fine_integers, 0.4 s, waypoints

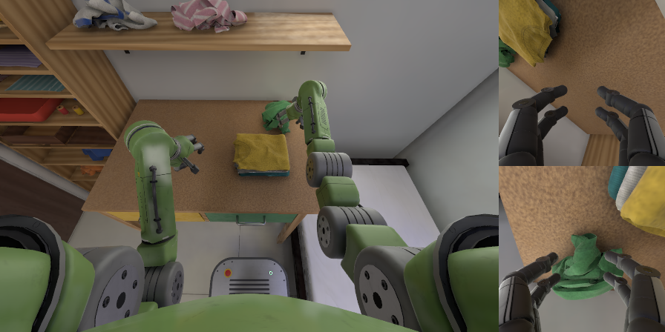R 765 -192 877, 41 12 -90, -28 96 0, 69, tips 18 -43 147, 18 42 147, -18 43 146, -18 -43 146. L 479 209 989, 52 0 -86, -60 71 -36, 44, tips 19 30 146, 18 -30 147, -18 -30 147, -18 30 147. Base. Head 0 57. Camera 103 0 1500, 54 0 -84, 0 -100 0
76511,-19193,87707,-3885,26714,863,6923,1845,-4277,14654,1842,4247,14667,-1842,4257,14643,-1842,-4269,14643,47869,20937,98950,-9963,24312,-2805,4402,1861,3010,14649,1842,-2992,14656,-1842,-2995,14661,-1842,2995,14664,0,0,0,-8,9995

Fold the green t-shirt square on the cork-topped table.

77551,-18517,83679,-3842,26518,936,6955,1845,-4304,14655,1842,4285,14668,-1842,4296,14644,-1842,-4307,14644,47871,20935,98921,-9966,24318,-2806,4403,1861,2999,14647,1842,-3013,14655,-1842,-3002,14660,-1842,3016,14664,-3,-5,0,-8,9991
